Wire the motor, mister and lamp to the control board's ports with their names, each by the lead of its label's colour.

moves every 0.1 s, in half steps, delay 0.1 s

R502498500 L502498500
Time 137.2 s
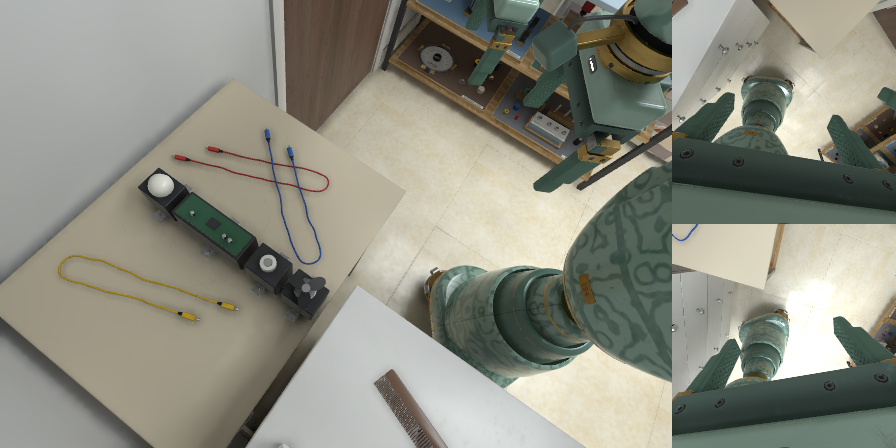C567 R569605370501600500510500600110e623575411 L570585313499600500510500600110e603562256

B500499503
L502500500 B500495509
R500500500 B499491518
B499486528
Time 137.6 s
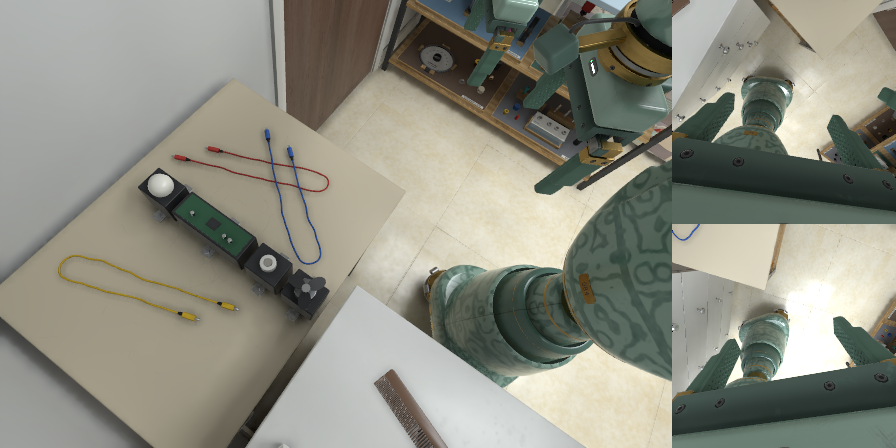C567 R567605368501600500507500600110e620575411 L570585312499600500507500600110e604562256

B499482537
B499478546
B498474553
B498470560
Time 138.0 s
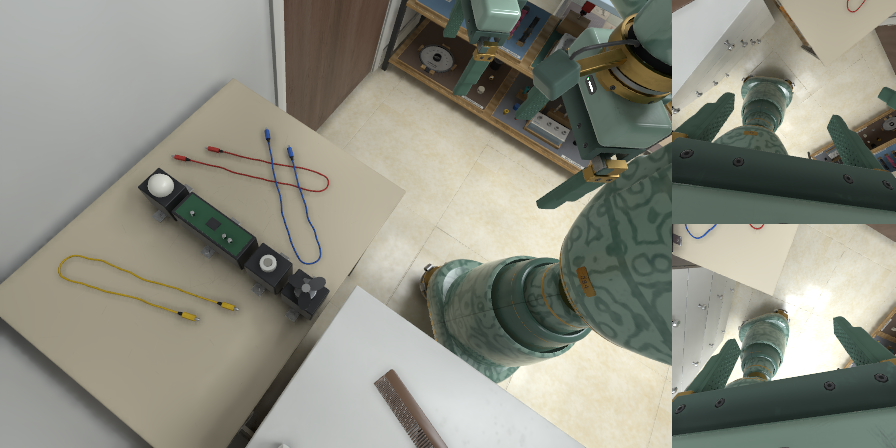C567 R558605361501600500494500600110e604575411 L568585306499600500494500600110e609562255

B499467566
B499465571
B499463575
B499461579
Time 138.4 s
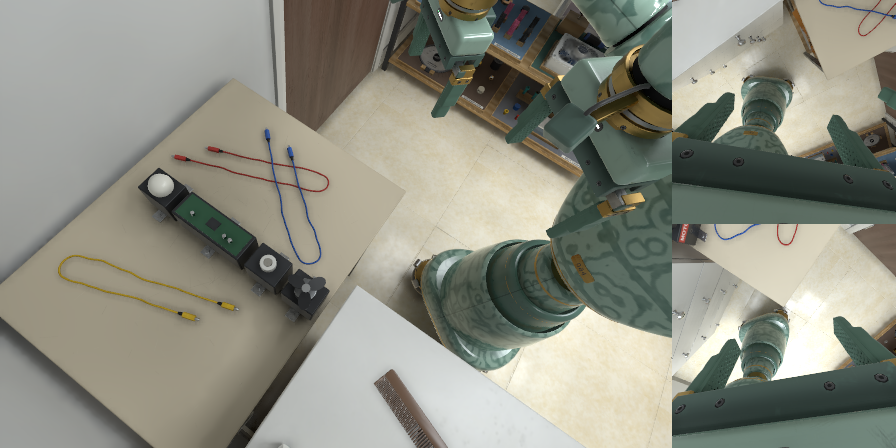C567 R543605346501600500470500595110e580575407 L566585294499600500470500595110e617562255

B499460581
B499461580
B499460581
B499461579
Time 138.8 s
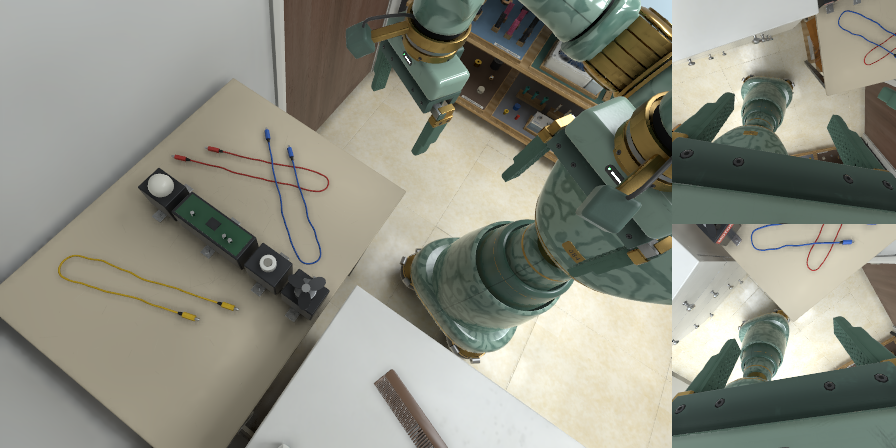C567 R533605330501600500450500587110e553575395 L567585285499600500450500587110e626562257

B499462577
B499464573
B499466569
B499469562
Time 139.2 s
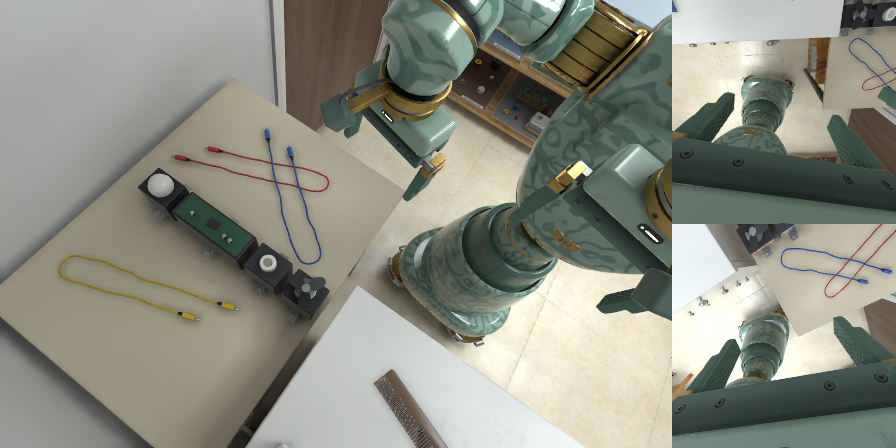C567 R527606311501600500432500573110e532575379 L570585275499600500432500573110e634562261

B499472556
B499476549
B498480541
B498484533
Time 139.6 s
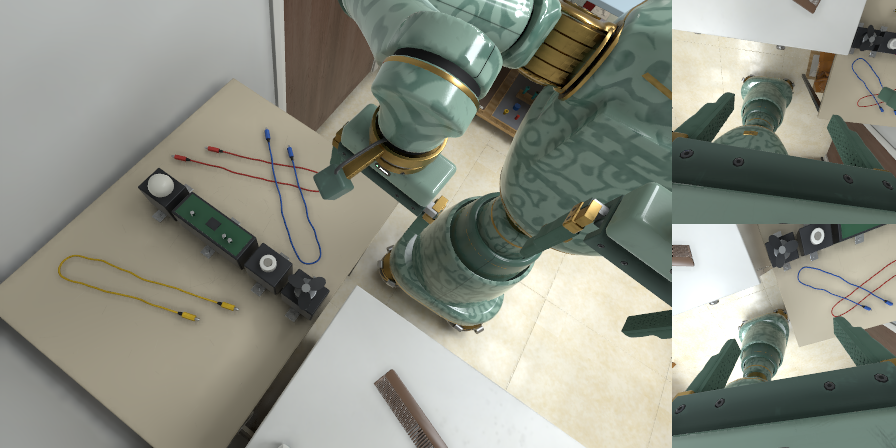C567 R525606298501600500421500562110e519575365 L573585268500600500422500562110e638562265

B499489523
B500493514
hold
hold
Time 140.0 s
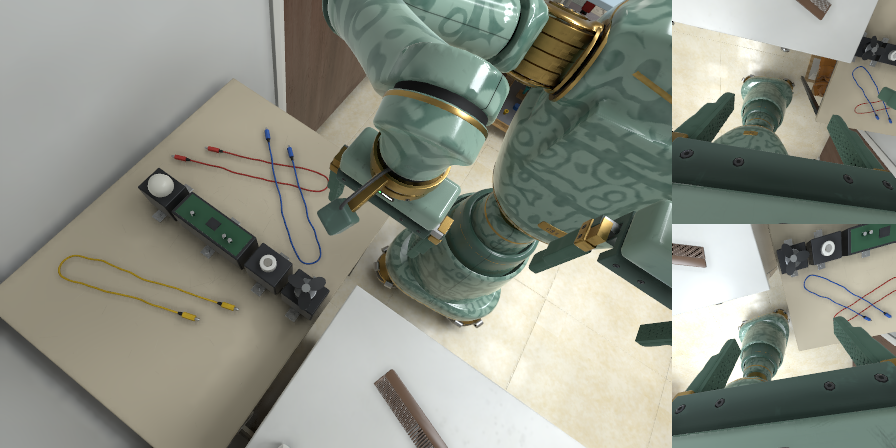C567 R525606294501600500419500558110e516575361 L574585266500600500419500558110e640562266

hold
hold
hold
hold
R500504500 L500504500
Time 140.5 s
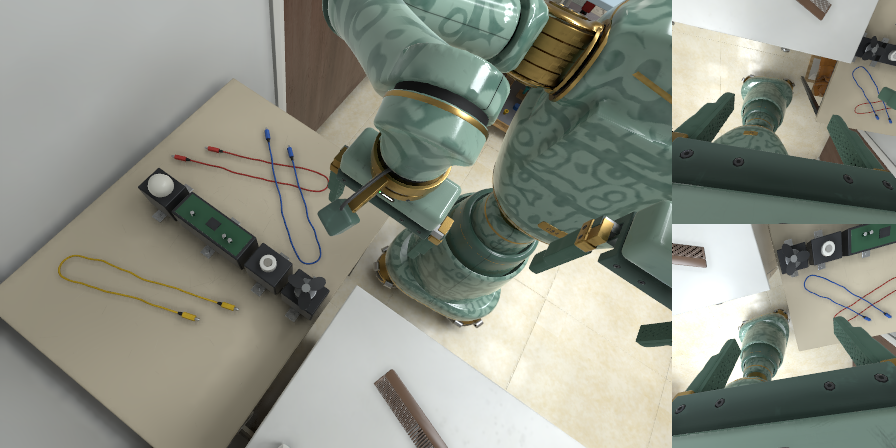C567 R525606294501600500419500558110e516575361 L574585266500600500419500558110e640562266

R500514500e500506502 L500514500e503508495
R500528500e498514502 L500528498e504518489
R500538498e496526501 L499542494e503532483
R500548498e494536501 L496556488502500500500e499548478
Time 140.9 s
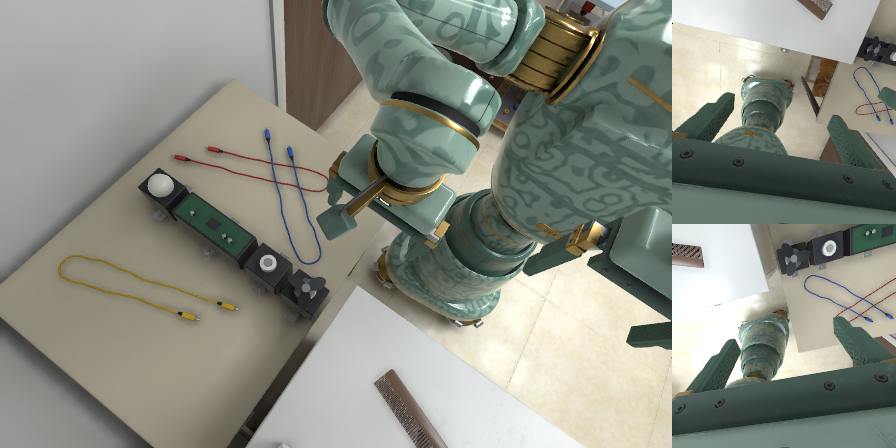C567 R525612294501600500419500558110e516578361 L574591266500600499419500559110e640566263

R500554500502500500500e494544499 L494568485506500499500e492562475
R500550498e493544497 L492568485506500497500e489562479
R500544500e494542499 L492560487504500497500e489556483
R502542502e492542499 L492560487504500497500e489558483
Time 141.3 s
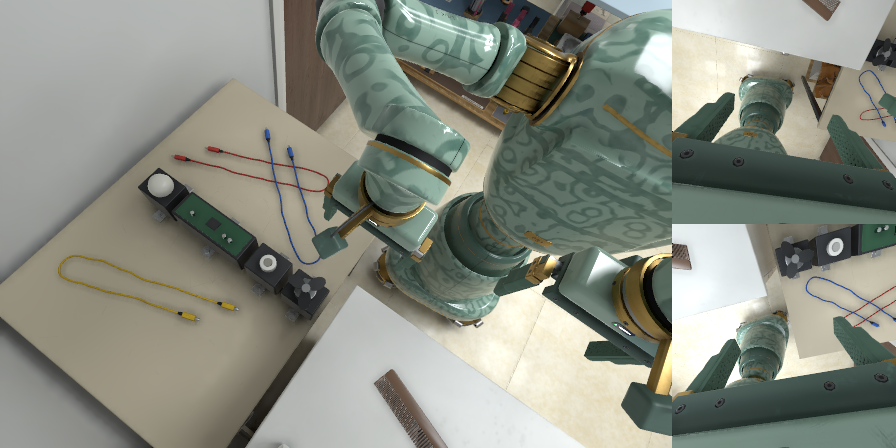C567 R524622293501600501419500558110e514588361 L572605262501600503419499558110e638580259

R502538502e494538499 L494556487506500497500e489552481
R500530500e494532499 L494546489e494544487
R500528500e496532499 L495544491504500499500e494542485
R502534502e494538499 L494552489504500497500e491548483
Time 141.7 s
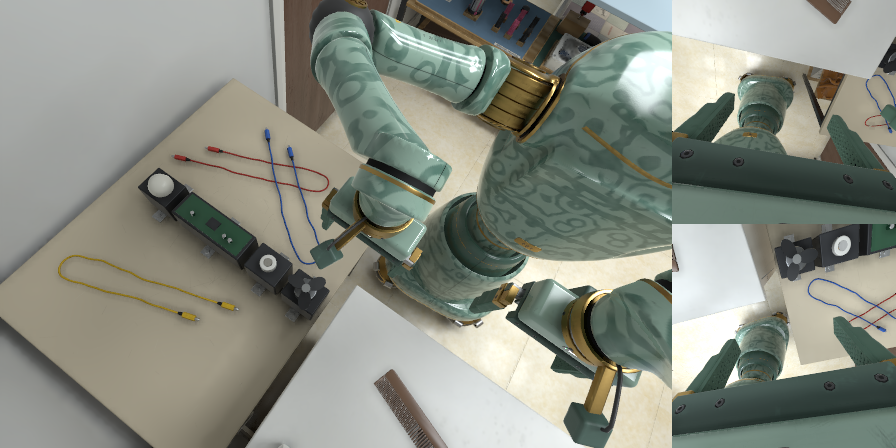C567 R524630293501600501419500558110e513595361 L571616260503600506419499558110e636590255

R502540502e492544499 L494560485506500497500e489556481
R500536500e494540499 L492556487506500497500e489552481
R502536502e494540499 L494558487504500497500e489554481
R503534504e494542501 L494554489504500497500e489554481
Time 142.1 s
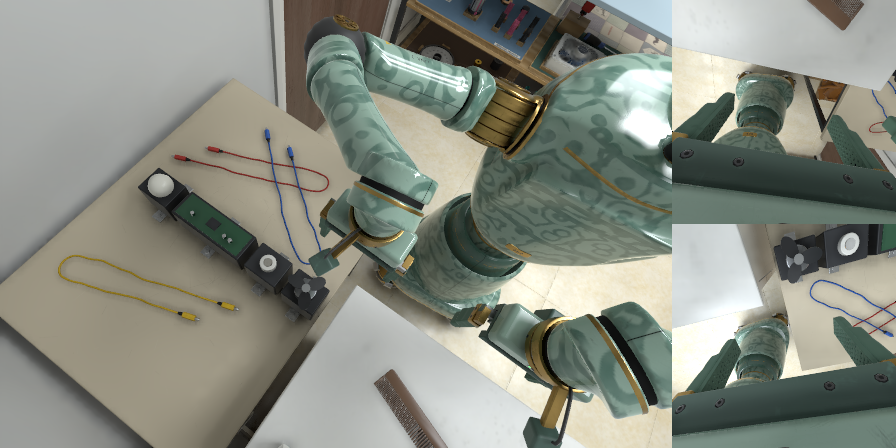C567 R525638293501600501419500558110e511605361 L569629257505599510419498558110e634602251

R500524502498500500500e494536501 L494540489e492542485
R503510504 L497520494502500500500
L502504502
hold
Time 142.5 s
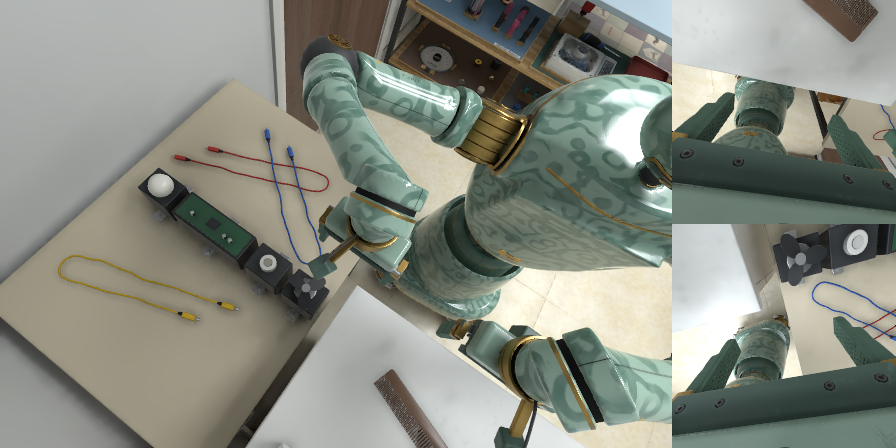C567 R525643294501600500419500558110e510609361 L568636254506599512419498558110e633607249

hold
hold
R500500502500502500460
R496504513498508500460
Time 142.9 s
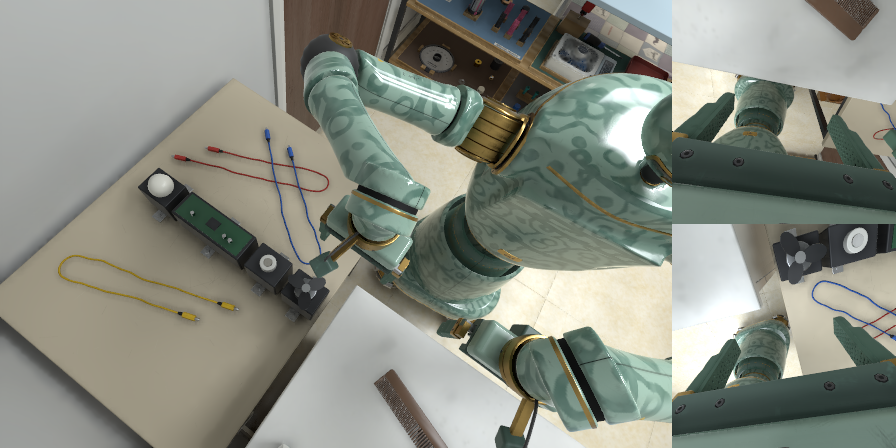C567 R525643294501600500419500558110e510609361 L568636255506599512419498558110e633608249

R488510526498516502460
R482516537498528502460
R479520546496534503466
R475522550496536503500
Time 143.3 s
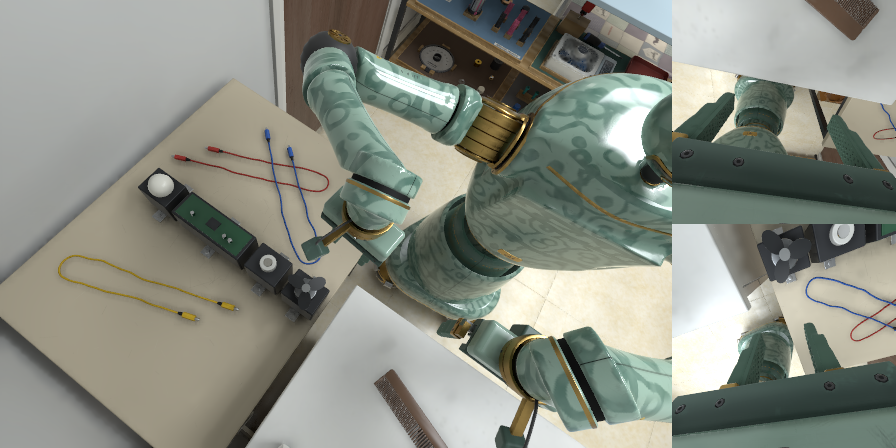C567 R522645300499600499429500570027e510614369 L568636255506599512419498558110e633608249

R476522552499538504500
R475522550499538504500
R475522550499536504500
R476522552499538504500
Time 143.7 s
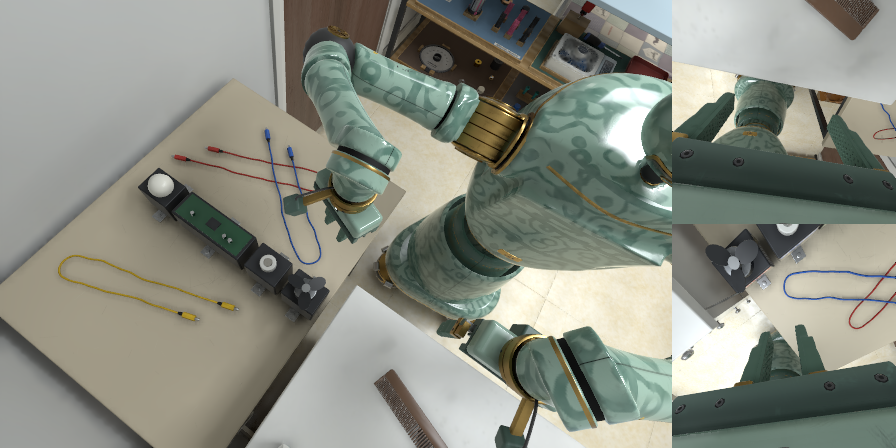C567 R516651311496600497451500587027e512623380 L568636255506599512419498558110e633608249

R476522552499536504500
R477522550499536504500
R475522550501538504500
R475522550501536504500e520528539 Le500500498
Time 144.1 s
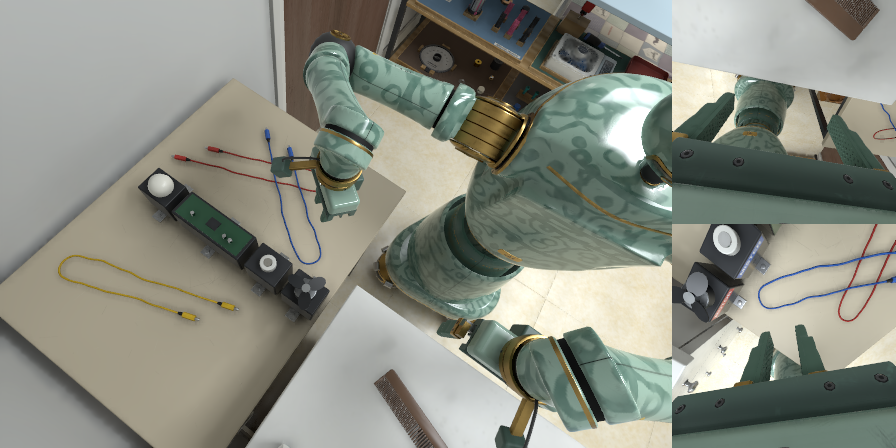C567 R511656322492600497477501597027e515633389 L568636255506599512419498558110e633608249

R476522552501536504500e525520545 Le500500498
R478522552501536504500e525516545
R476522552501538506500e529510542 Le500498500
R476520552501538506500e533506541
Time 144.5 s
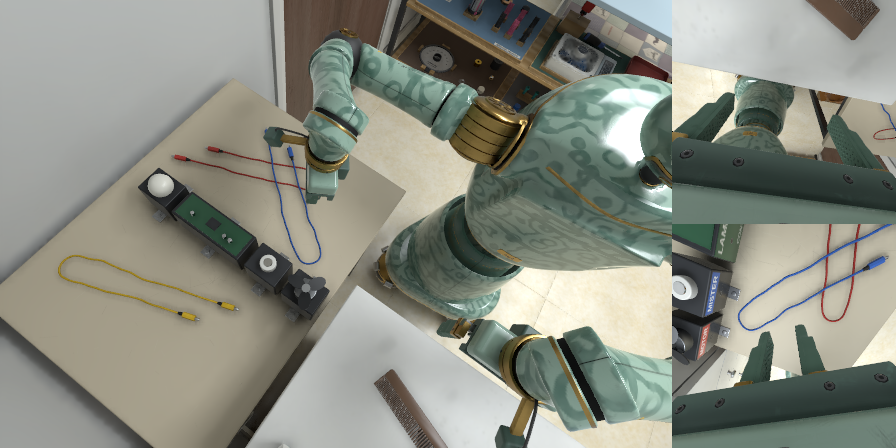C567 R506661333489599500505501600027e521636399 L568636255506599512419498558110e633608249

R478520552501536506500e532500539
R478522552503536504500e532492539
R476522552503536504500e532490537
R476522552501536506500e531492532
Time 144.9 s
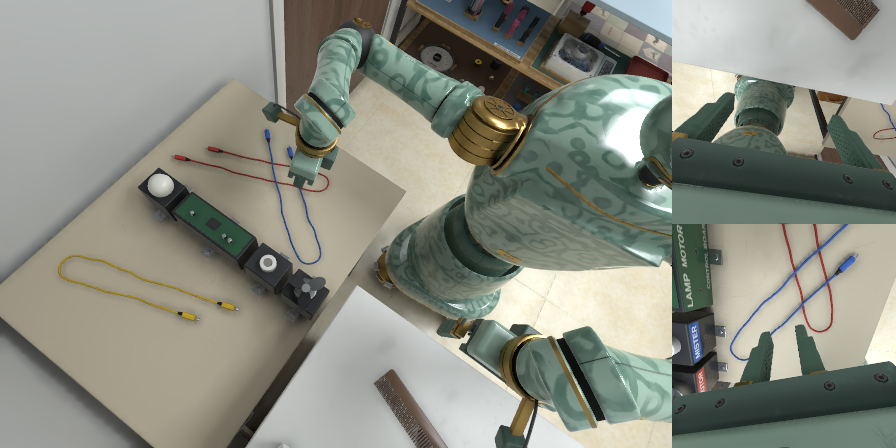C567 R500666345486599506536500593027e528636407 L568636255506599512419498558110e633608249

R478522554501536506500e533484531
R478522554503536504500e531476528
R478520552503536504500e528476524
R478520552503536504500e523482519
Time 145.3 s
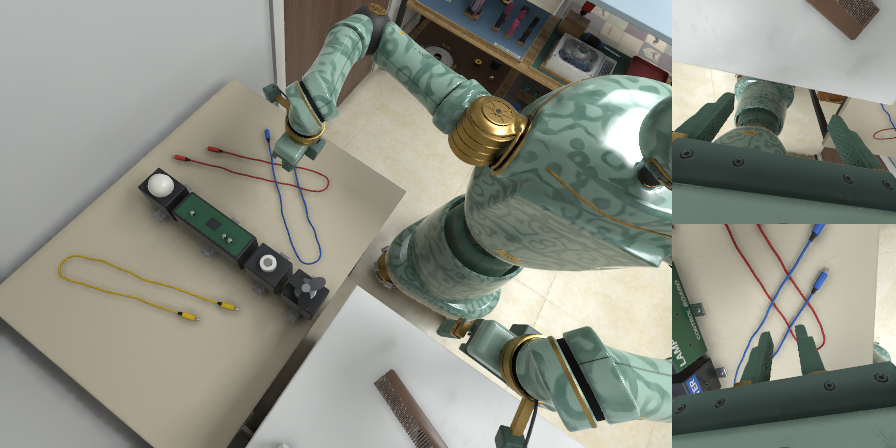C567 R495671355486598510557500582027e535631414 L568636255506599512419498558110e633608249

R478520554503538504500
R478522552503536504500
R478522554505536503500
R478522554505536503500
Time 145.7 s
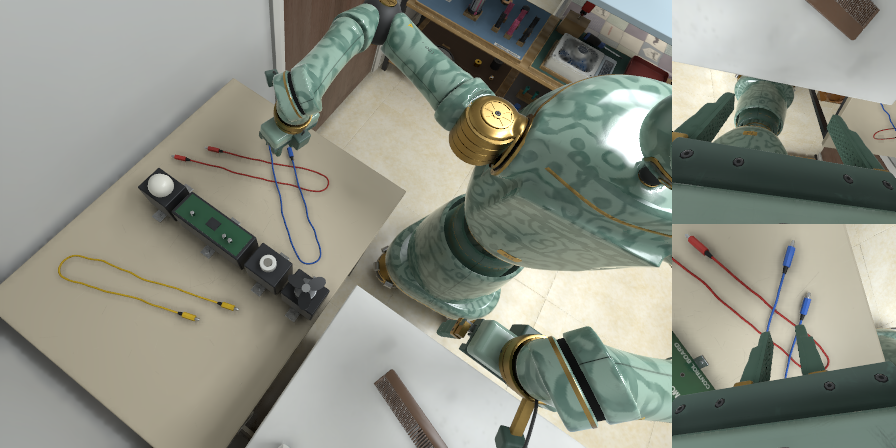C567 R490676367487598516578500563027e539630417 L568636255506599512419498558110e633608249

R480520552505538503500e509502507
R480520552505536503500
R481520549505534503500
R486516539502528502500
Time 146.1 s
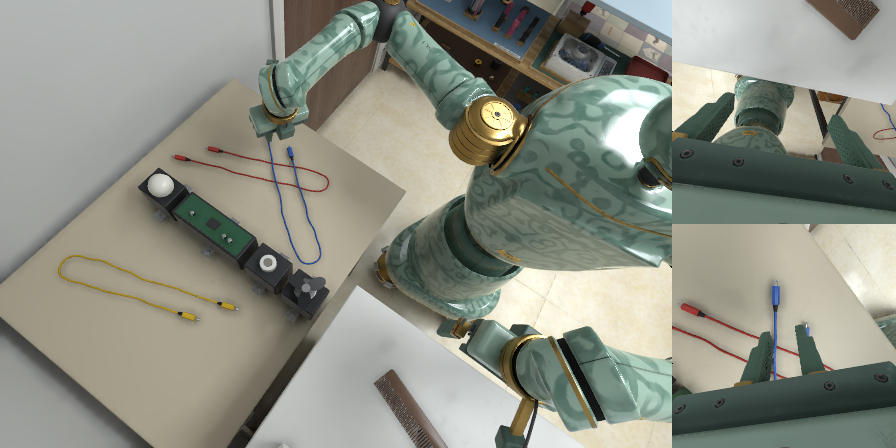C567 R485680378491597523592500539027e540629418 L568636255506599512419498558110e633608249

R490510528502518502500
R496504515502508502500
R501500504
hold
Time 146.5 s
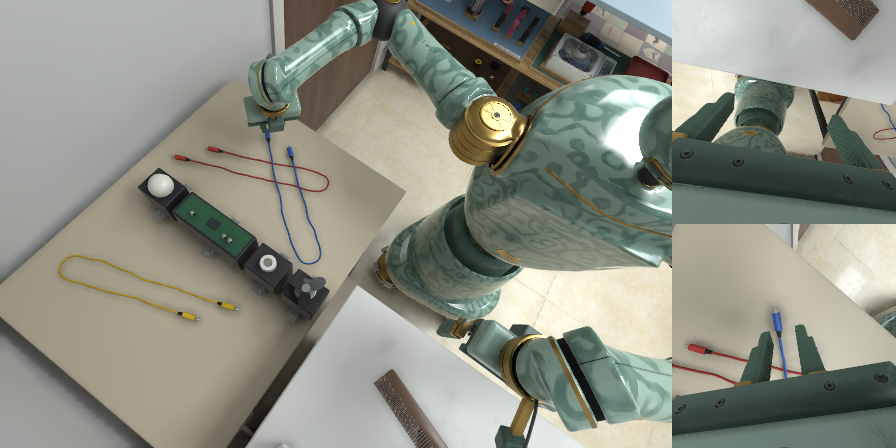C567 R483683383493597525596500528027e541629418 L568636255506599512419498558110e633608249

hold
hold
R496510501500504500500e496510499
R490520500500506500500
R486528500500508500500
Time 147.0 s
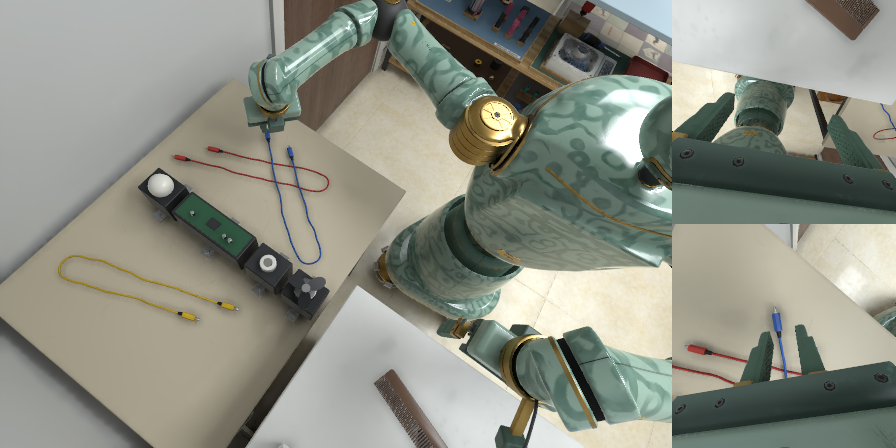C567 R483684383493597525597500526027e539630417 L568636255506599512419498558110e633607249

R486532504500508500500
R491530505
R497526507e500514500
R499520506
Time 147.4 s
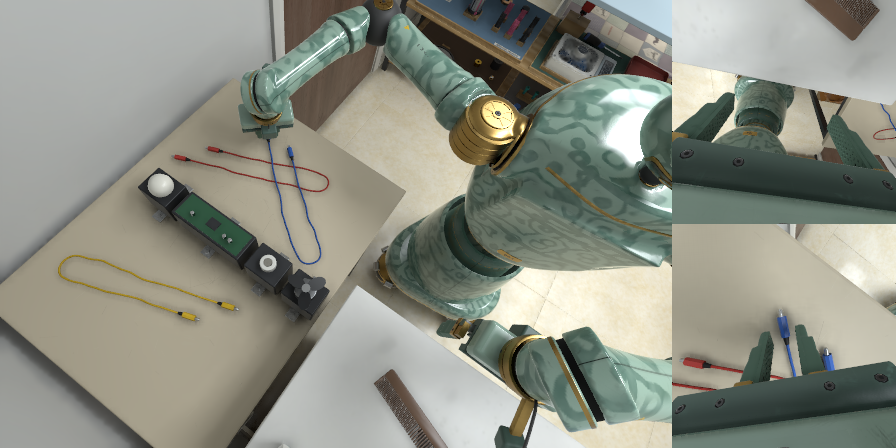C567 R480691384495596526598499522027e538632416 L568636255506599512419498558110e633608249

R499516504
R501510504
hold
hold
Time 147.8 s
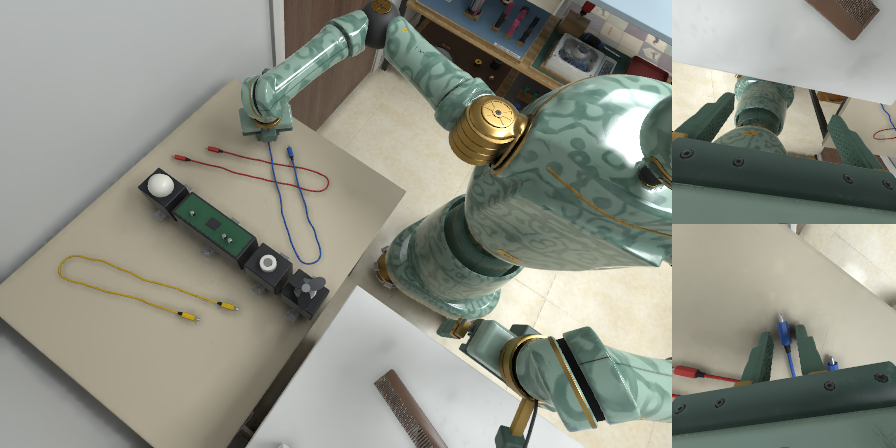C567 R480694384495597525598500522027e538633416 L568636255506599512419498558110e633608249

R500498500500502500473
hold
hold
hold
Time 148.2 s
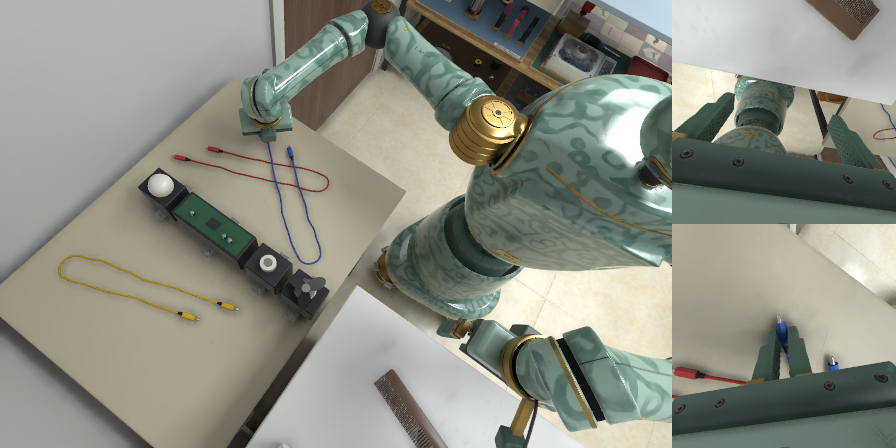C567 R480694384495597526598499521010e538633416 L568636255506599512419498558110e633608249

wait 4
R502498502
hold
hold
hold
R500486500500490500500
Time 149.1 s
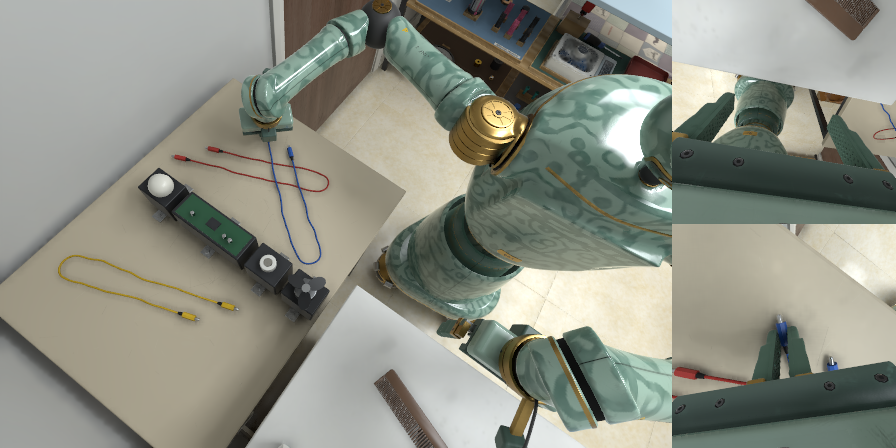C567 R480694384495597526598500521010e538633416 L568636255506599512419498558110e633608249

R500472498500478500500
R499462496500470500500e511504508
R497460494500466500500e509508507
R495466491500464500500e507506505
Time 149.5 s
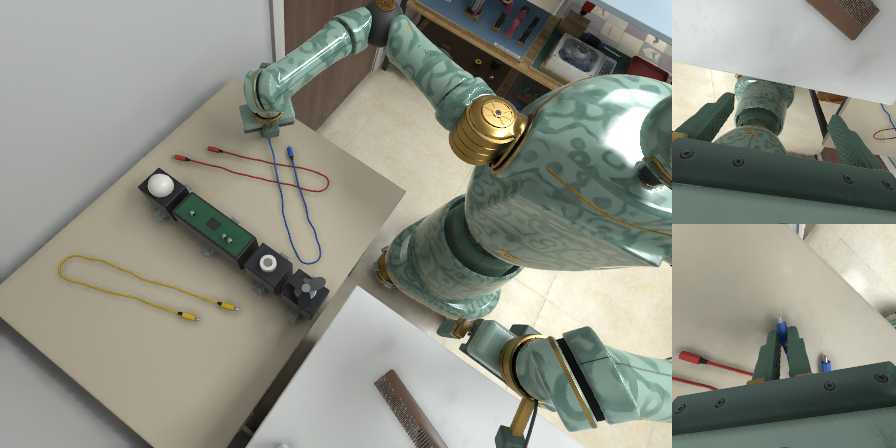C567 R480688384490597524593500538010e540633418 L568636255506599512419498558110e633607249

R494470487500462500500e505506503
R491476483500462500500e500508500
R491482479500464500500e498510498
R490488477502464500500e493512495
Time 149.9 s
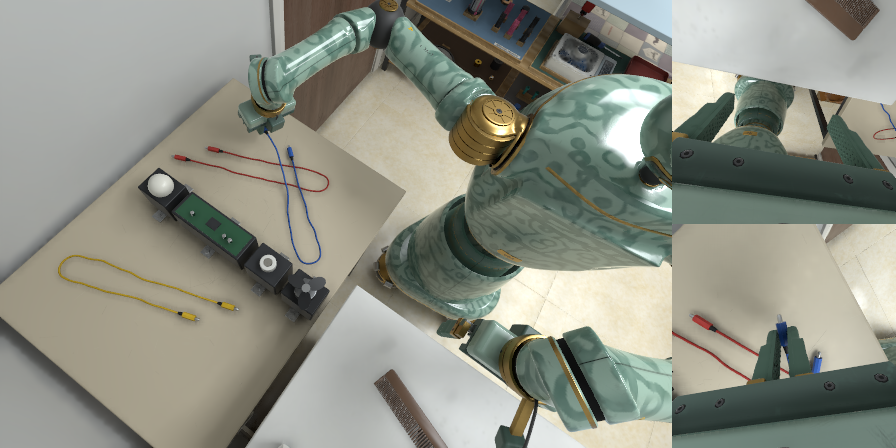C567 R478682381484597520578500562010e540635418 L568636255506599512419498558110e633608249

R488492474502462500500e493514495
R487496472500462500500e488514490
R487498470500462500500e488514490
R489500469500464500500e488514490
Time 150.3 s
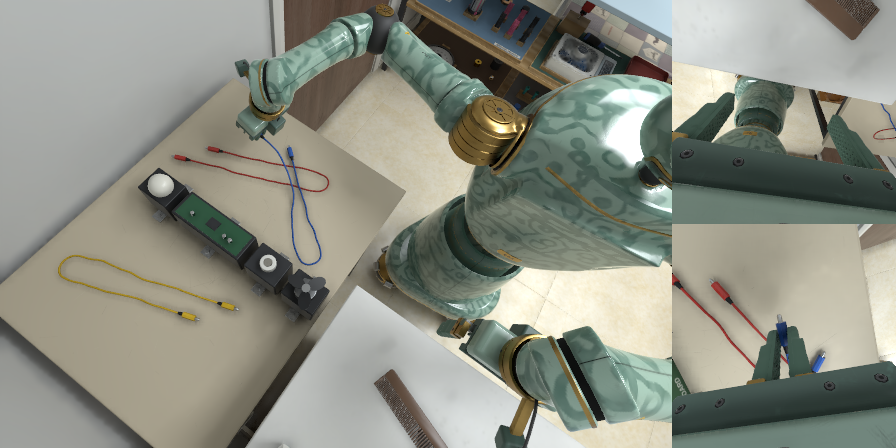C567 R475681374478596514554500584010e538638416 L568636255506599512419498558110e633608249

R489502471500464500500
R487502470500462500500
R487500470500462500500
R489502469500464500500e491512491
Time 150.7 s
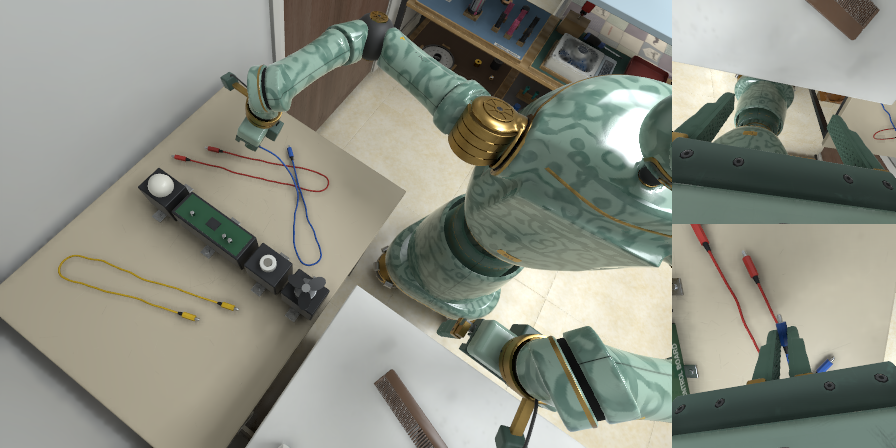C567 R472681367475597508528499596010e535640414 L568636255506599512419498558110e633608249

R489500469498464500500e488514488
R489500469500462500500e486512486
R489502469500462500500
R489502469500464500500
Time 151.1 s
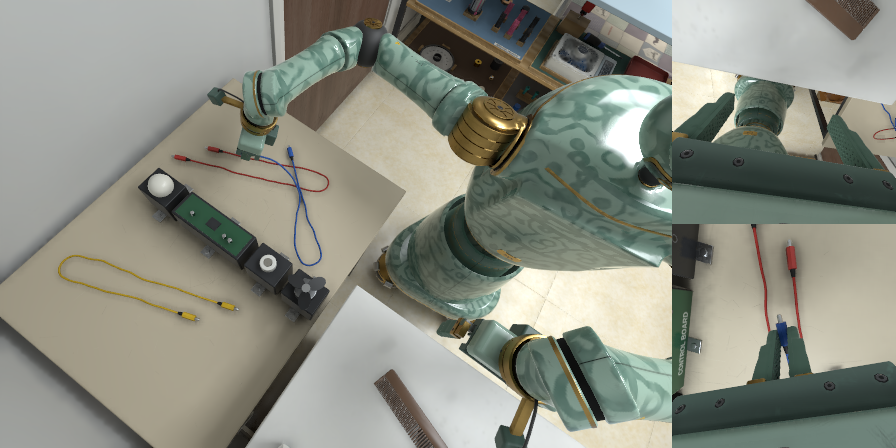C567 R469682360474597500500500600010e533642411 L568636255506599512419498558110e633608249

R489500469500464500500
R489500467500462500500
R489500469500462500500e487506484
R489500469500462500500e487510484
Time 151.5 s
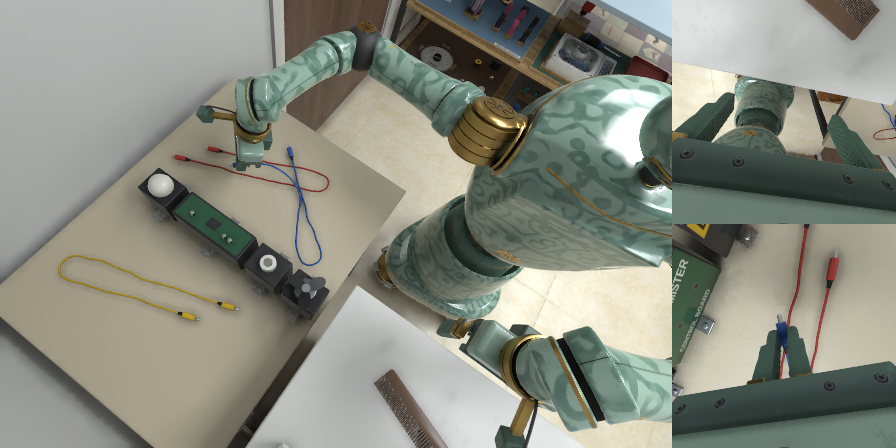C567 R467682354475597494476500597010e530643408 L568636255506599512419498558110e633608249

R491502469500462500500
R491502471500464500500
R491502471500462500500
R489504471500462500500
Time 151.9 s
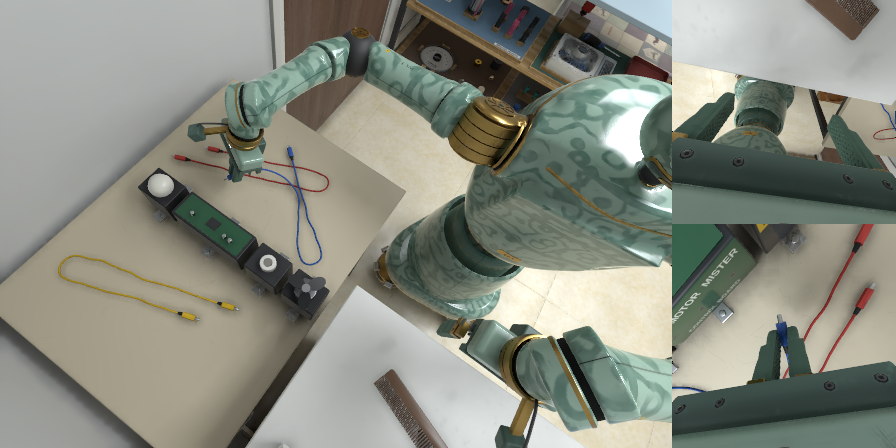C567 R465683347478597487449500586010e526643405 L568636255506599512419498558110e633608249

R487504472500462500500
R487506472500464500500
R488506474500464500500e485496480
R491506479500468500500e487502482
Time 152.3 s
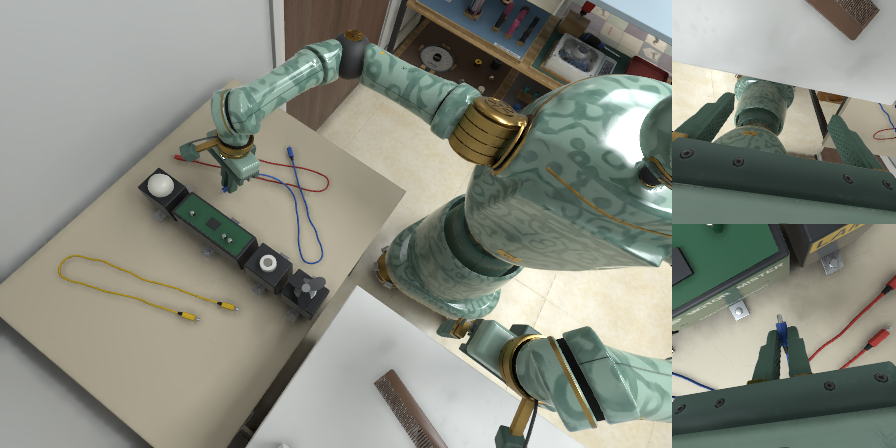C567 R462684341482597481427500568010e523641400 L568636255506599512419498558110e633608249

R494506485500478500500
R497502492500488502500
R500500498
hold
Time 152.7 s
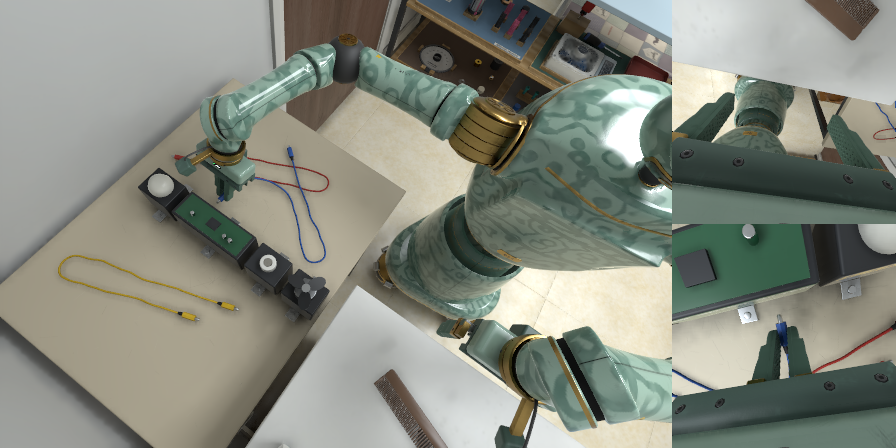C567 R460685338485597479418499557010e521641399 L568636255506599512419498558110e633608249

hold
hold
hold
R492498501
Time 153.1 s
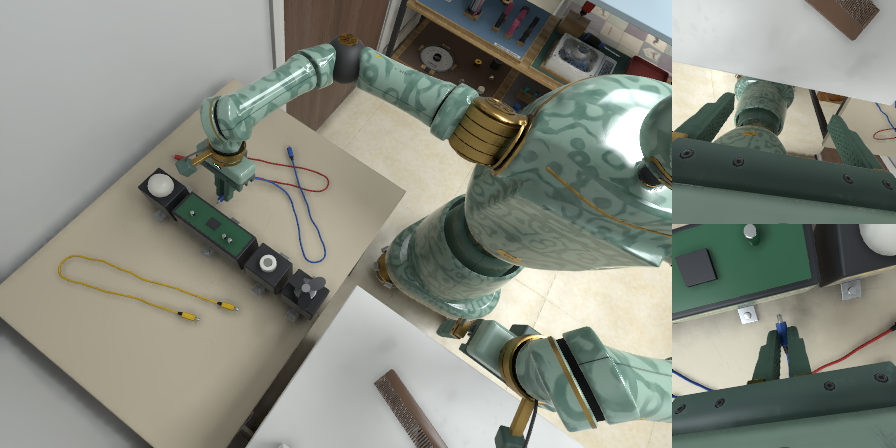C567 R460686338485597479418499557010e521641399 L568636255506599512419498558110e633608249

R486498502498498500500
R486498500
R488498498
R491498495
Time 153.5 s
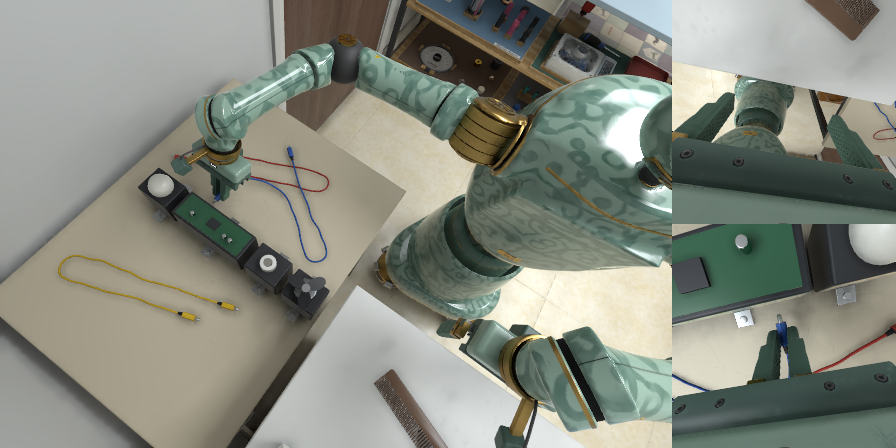C567 R458685338485596478418500557010e520640397 L568636255506599512419498558110e633608249

R493498491
R494498489
R494498489
R492498489
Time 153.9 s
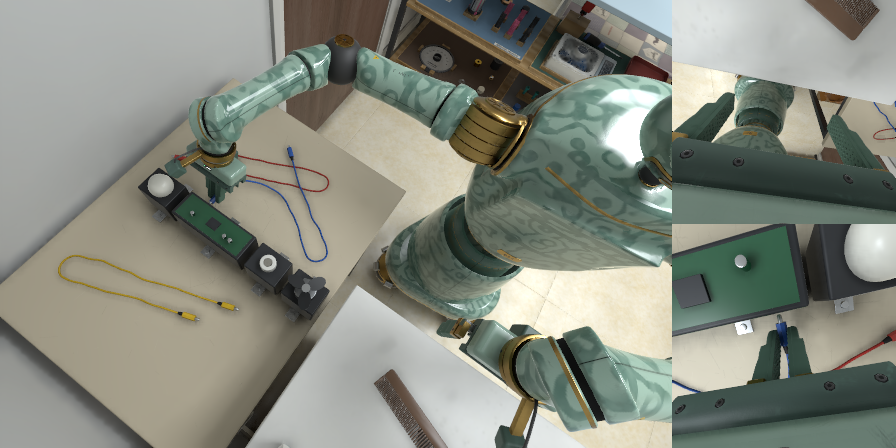C567 R456685336485596478418500557010e519638395 L568636255506599512419498558110e633608249

R492498489
R490498487
R490498485
R490498487
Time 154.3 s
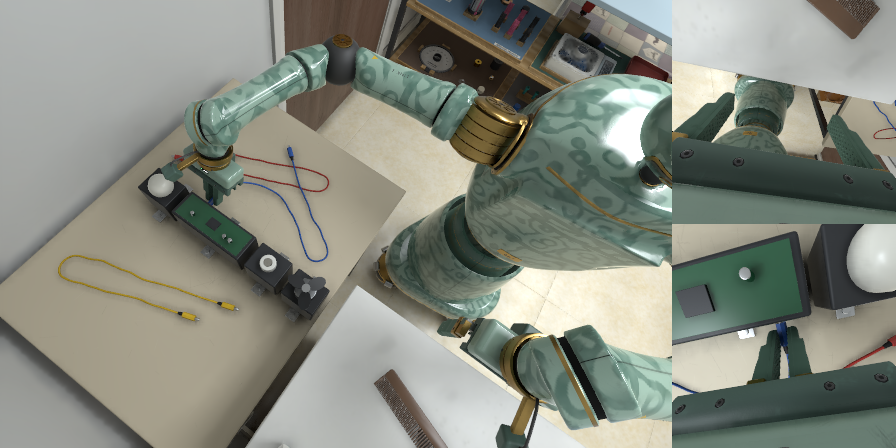C567 R455685335486597479417500556010e517637393 L568636255506599512419498558110e633608249

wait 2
R493498491
R492498489
R495498493
R497498496
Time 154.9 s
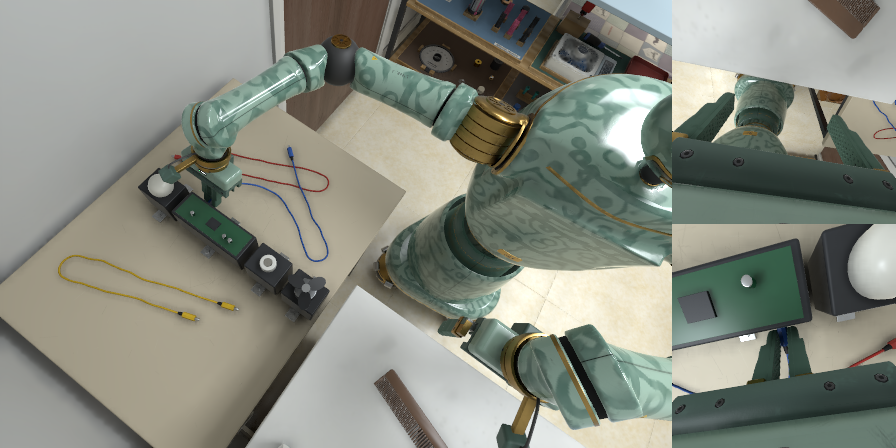C567 R455685334486597479418500557010e517637392 L568636255506599512419498558110e633608249

R500498500
R502498502
R502498502
R502498502
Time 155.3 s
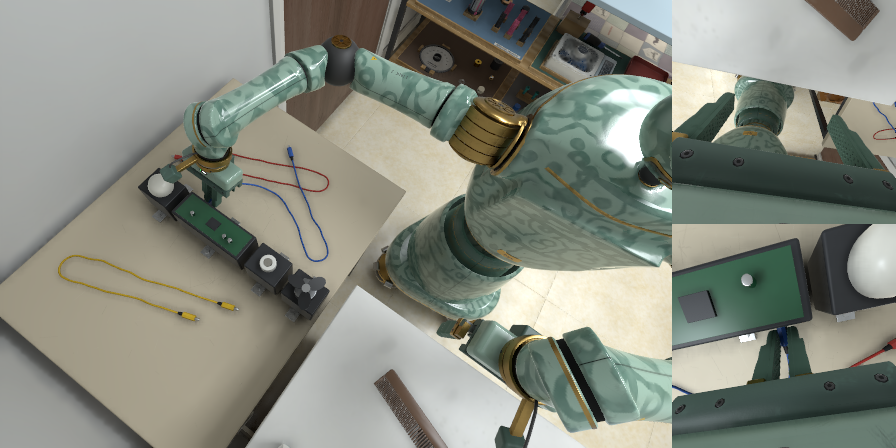C567 R455685334485596478418500557010e518637393 L568636255506599512419498558110e633608249

hold
hold
R502498502500500500517
hold
hold
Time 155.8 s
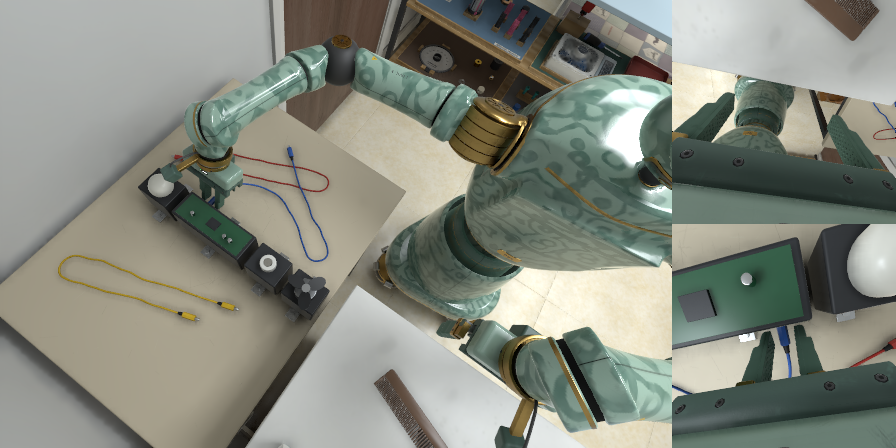C567 R455685335485596478418500557027e518638394 L568636255506599512419498558110e633608249

hold
R503490504
R508474511
R515460518500506500500
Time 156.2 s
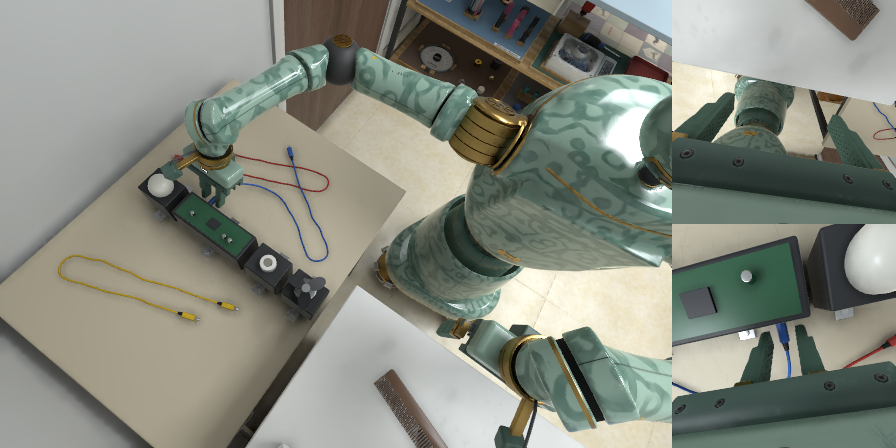C567 R456682336484596478418500557027e518638395 L568636255506599512419498558110e633608249

R520452525500516500500
R522462527500524500500
R522484523500530500500
R521498521500536500500e517518520
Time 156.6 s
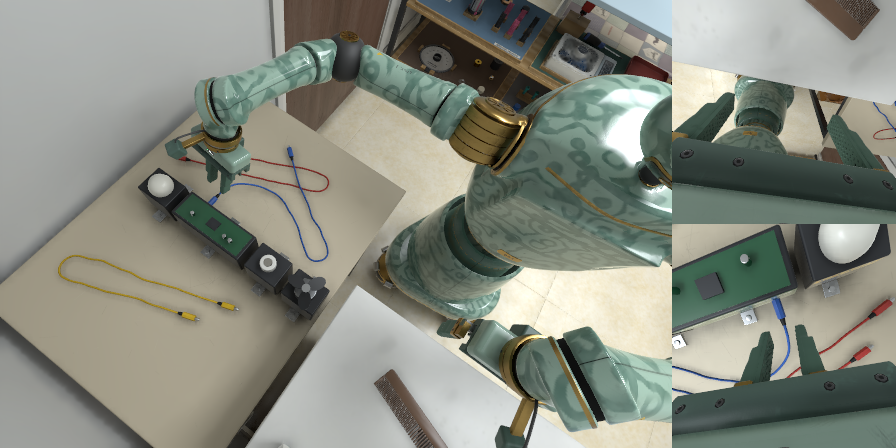C567 R460676341481596481428500569027e522640399 L568636255506599512419498558110e633608249

R521502519500538500500
R521504517500536500500
R521504519500536500500
R521502519498536500500
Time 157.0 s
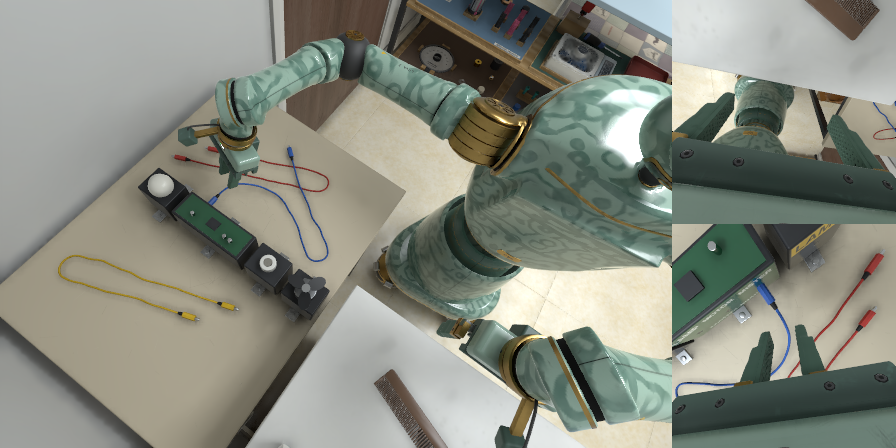C567 R464677345476596487450499587027e525642403 L568636255506599512419498558110e633608249

R521502519498536498500
R521504519500536498500
R521504517500536500500e509502509
R521502517500536500500e510504511
